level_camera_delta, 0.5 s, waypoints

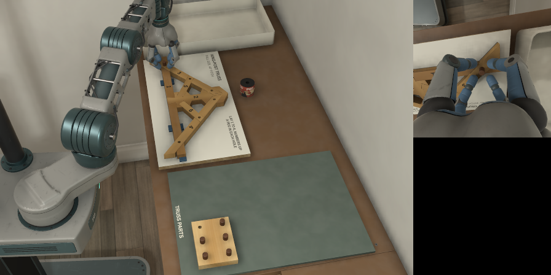R -168 1060 1363, 0 100 0, 68 0 74, 36, tips 0 -28 158, 28 0 157, 0 28 157, -27 0 157. Base. Camera 1115, -1 73 68, 100 2 0

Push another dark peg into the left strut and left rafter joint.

R509466470514500493494t500506500i495500500m500495500r504500500 B500500500
